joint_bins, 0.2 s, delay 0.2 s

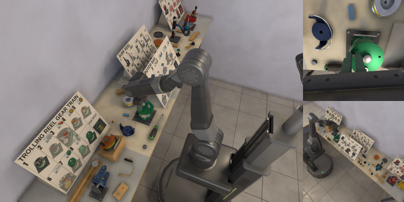R joints 4 27 97 0 56 167, 473 -94 915, 0 0 -100, 15 -99 0, 8. Torso joints 394. Base. Camera 151 523 1822, 24 -59 -77, -92 -38 0

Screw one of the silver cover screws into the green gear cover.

128 128 128 128 128 128 53 128 128 128 128
